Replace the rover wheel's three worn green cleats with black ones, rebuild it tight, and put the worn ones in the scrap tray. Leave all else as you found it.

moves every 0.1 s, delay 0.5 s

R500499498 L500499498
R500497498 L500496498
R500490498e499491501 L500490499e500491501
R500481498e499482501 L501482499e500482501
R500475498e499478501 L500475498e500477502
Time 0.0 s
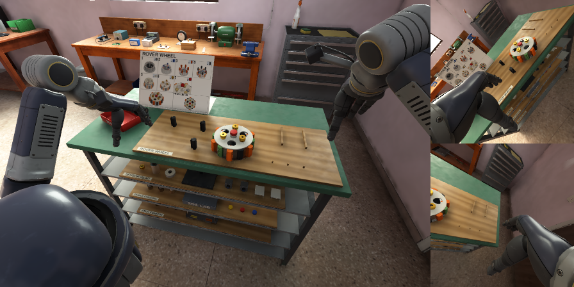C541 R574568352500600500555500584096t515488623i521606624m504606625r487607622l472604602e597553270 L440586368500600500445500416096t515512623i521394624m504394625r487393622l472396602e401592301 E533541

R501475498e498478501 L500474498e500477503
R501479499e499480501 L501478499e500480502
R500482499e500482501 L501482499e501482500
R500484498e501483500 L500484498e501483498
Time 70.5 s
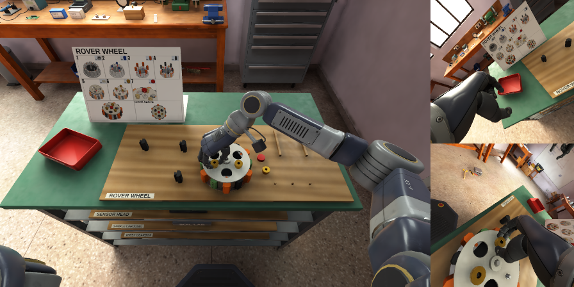C552 R500634338501600500406500465018t514530624i523563625m506564625r490543556l478542551e585587306 L375582316500600500500500400025t515481625i515425626m506456575r490460566l479461559e379588239 E500552

R501500497500505499500t499500500i500502500m500502500
R502500498501532500500t499499500i500503500m500504500e529508495
R502500498500551500500t500499499i500504500m500505500
R502500499500558500500m500503500e552518481
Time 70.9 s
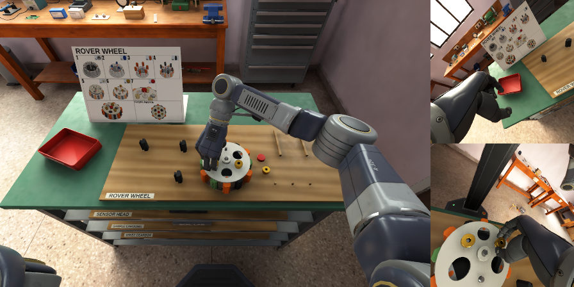C552 R500633338500600500468500405018t514530624i523562625m506563624r490543556l478542551e563578316 L375582315500600500500500400025t515481625i515425626m506456575r490460566l479461559e379588238 E500552

R501500500500558500500t501499500
R500499499500558500500t501499500i500501500r500499502l500499501e547515473
R499499499501557501500i500502500m500501500r500496504l501498505
R500499499501553501500r500498506
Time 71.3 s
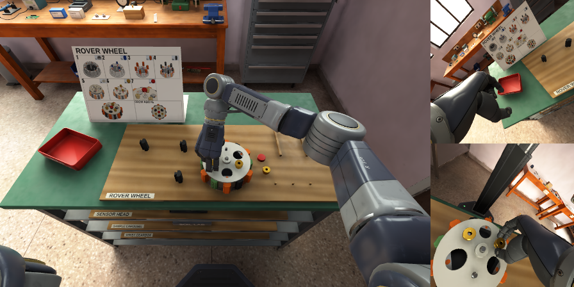C552 R500633338500600500468500405023t513526625i523564625m506565625r490543556l478542551e564578316 L376582315500600500500500400025t515481625i515425626m506456575r490460566l479461559e380588238 E500552

R500498499500548501500e519514479
R500499498500546501500m500500501r500501503l500500503e505530477
R500499499501546501500r500500502e495532481
R501498500501547500500r500500502
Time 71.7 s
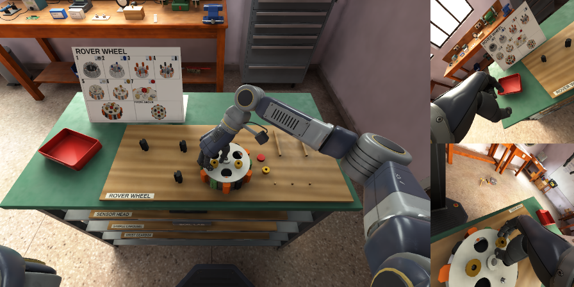C552 R500634338501600499407501463027t514525624i523566625m506568625r490543556l478541551e585586307 L375582315500600500500500400025t515481625i515425626m506456575r490460566l479461559e379588238 E500552

R501499499501548500500t501499501i500501501r500500502l500500502
R500500499501550500500r500500502
R500500500500551499500
R501499500500552499500t500503500i500497500m500497500r500499502l501500501e455506518
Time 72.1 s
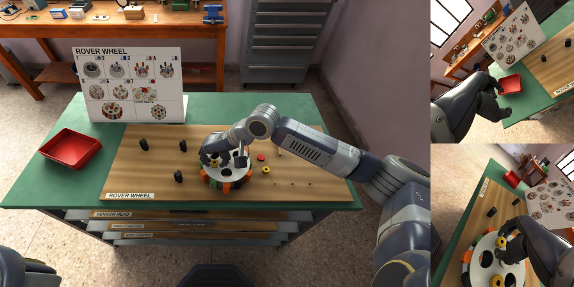C552 R500634337501600499407501537028t514525624i523568625m506569625r490541562l479539556e593594296 L375582316500600500499500400025t515481625i515425626m506456575r490460566l479461559e379588239 E500552

R501500499500554499500t500506500i500494500m500494500e451499521
R501499499501555499500t500506500i500494500
R501499498500540499500t500506500i500494500m500495500
R501500498500517499500t501507498i500497499m500497499r500500499
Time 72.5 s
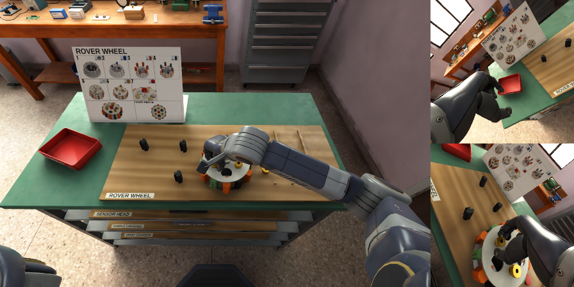C552 R500634338499600500456500590029t515524625i523569626m506569626r490541564l478539559e585604294 L375582316500600500499500400025t515481625i515425626m506456575r490460566l479461559e379588239 E500552

R501500498500485499500t502515495i499492497m500493496r500500497l500500498e513496501
R502500498500457499500t503520493i498490496m500491495
R502499499500444500500t502514496i498492498m500493497r500500497l501500497e554493489
R501499499499442500500t501516495i498491497m500493497r500500497
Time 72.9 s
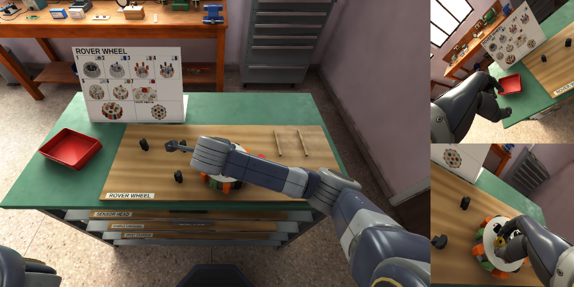C552 R500633338499600500535500594022t515528625i524565626m506564626r490540566l479539560e565607301 L375582316500600500500500400025t515481625i515425626m506456575r490460566l479461559e379588239 E500552

R500499498500444500500t501518494i498489497m500491497r500500497l501500498e547484488
R500498498500447501500t500520493i498487496m500490496r500500497l500500498
R501498498500449501500t501520493i498488496r500500497l500500498
R500498498500452501500l500500498
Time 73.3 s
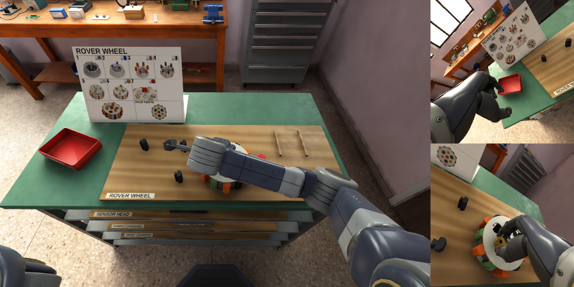C552 R500633338500600500520500598018t516530624i524564625m506563625r490540564l479539558e569606300 L376582316500600500499500400025t515481625i515425626m506456575r490460566l479461559e379588239 E500552

R500498498500454501500r500501497l500501498
R501498497499455501500
R501498497499455501500
R501498498500452500500r499501499l500501498
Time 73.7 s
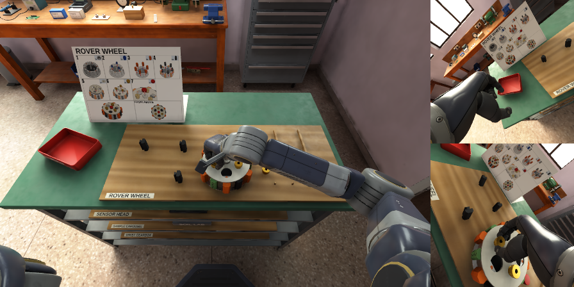C552 R500633338501600500440501580018t516531624i524564626m506563625r490540561l479540555e589599295 L375582316500600500499500400025t515481625i515425626m506456575r490460566l479461559e379588239 E500552

R501498498500446500500
R500498498499442500500e457482531
R500498498499441500500t504519493r500502499
R501497498499441500500
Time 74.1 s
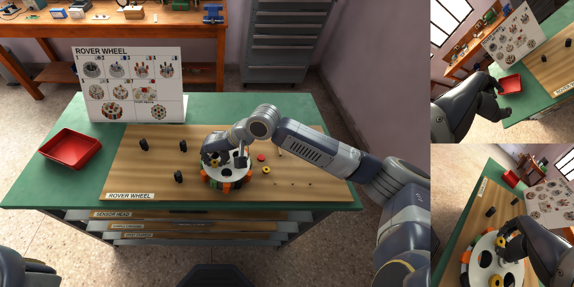C552 R500633338500600500402500522018t515531624i524564625m506564625r491540558l479540553e593591298 L375582315500600500500500400025t515481625i515425626m506456575r490460566l479461559e379588238 E500552

R501497497500442500500e445476520
R501498497500451500500
R501498498500473500500
hold
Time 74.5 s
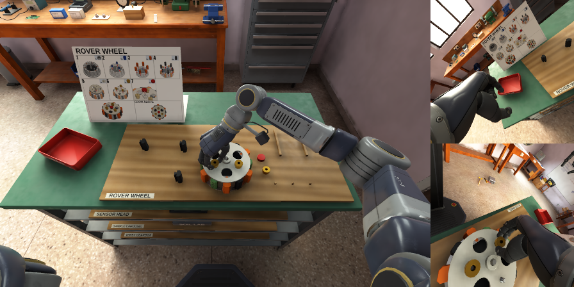C552 R500633338500600500416501445017t513531624i524564625m506564625r490541557l478541551e580586309 L375582315500600500500500400025t515481625i515425626m506456575r490460566l479461559e379588238 E500552

hold
Rt504522493
hold
hold
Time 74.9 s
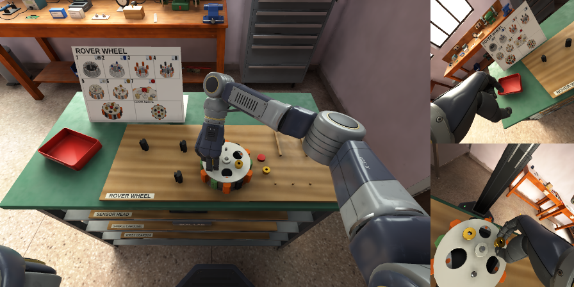C552 R500633338500600500484500401018t514530624i524563625m506562625r490543556l478541551e559577317 L375582315500600500500500400025t515481625i515425626m506456575r490460566l479461559e379588238 E500552

R502499498t503520494i498491497m500492497
R502497498
R502496498t503518494i499492497m500493497
R502495498m500494497
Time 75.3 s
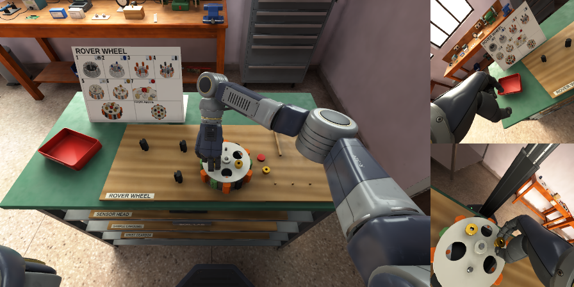C552 R500632338500600500492500400018t515530624i524563625m506562625r490543556l478541551e557577317 L376582315500600500499500400025t515481625i515425626m506456575r490460566l479461559e379588238 E500552

R501496498
R501498499t501512497i498493498m500495498
R501499500t501510497i498493498m500495498
hold
